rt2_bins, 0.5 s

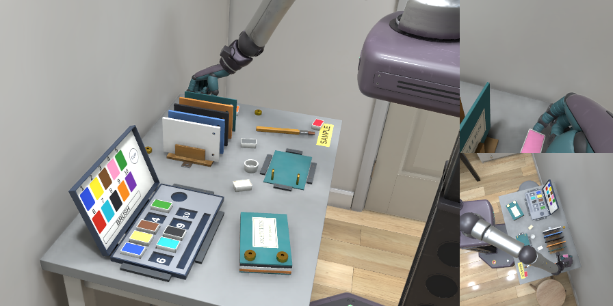R 637 -210 34, 0 38 -93, 100 -1 0, 24, tips 15 20 124, 15 73 125, 6 44 69, -10 40 62, -21 39 56. Base. Camera 27 931 705, 34 -77 -54, -90 -43 4

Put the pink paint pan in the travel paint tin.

0 118 159 203 128 128 131 231 128 128 128 128 128 128 128 128 128 128 128 127 128 128 128 128 128 128
